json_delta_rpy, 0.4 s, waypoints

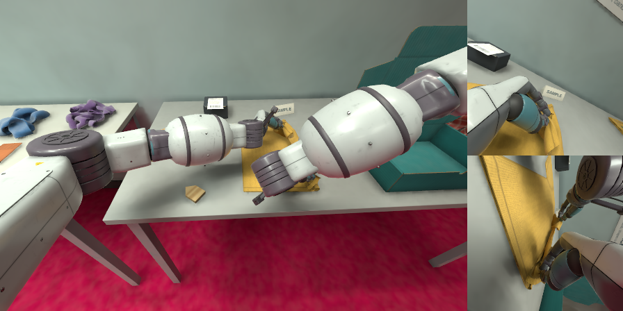R 624 -291 45, -2 -81 -58, 100 -2 0, 0, tips 22 53 151, 29 70 154, 6 67 152. L 897 -264 64, 27 -84 -47, -95 -31 0, 0, tips 18 -54 151, 29 -69 154, 6 -69 153. Base. Head -5 42. Camera 247 -7 491, 74 -7 -67, -9 -100 0

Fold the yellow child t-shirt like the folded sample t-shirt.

{"right": {"position": {"x": 0.2, "y": 2.1, "z": -0.2}, "rotation": {"roll": 0.3, "pitch": 0.0, "yaw": 0.0}, "thumb": {"thumb_x": 0.5, "thumb_y": 1.0, "thumb_z": -1.0}, "index": {"index_x": 1.0, "index_y": -4.5, "index_z": -2.0}, "middle": {"middle_x": 0.0, "middle_y": 3.0, "middle_z": 0.5}}, "left": {"position": {"x": 3.8, "y": 4.8, "z": -0.7}, "rotation": {"roll": 0.0, "pitch": 0.1, "yaw": 0.0}, "thumb": {"thumb_x": 4.5, "thumb_y": -2.0, "thumb_z": -1.5}, "index": {"index_x": 0.1, "index_y": 3.5, "index_z": -1.5}, "middle": {"middle_x": 0.5, "middle_y": 0.0, "middle_z": 0.0}}, "head": {"pan": -0.1, "tilt": -0.1}}
